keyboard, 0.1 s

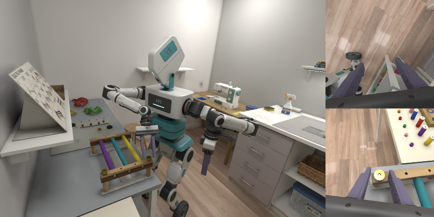R -37 565 753, 17 76 -62, -97 0 -26, 45. L 249 536 656, 0 100 0, -42 0 -91, 80. Base. Camera 709, 2 35 94, 100 -7 0

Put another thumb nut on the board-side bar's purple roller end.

R> a11 r12 w4 e1
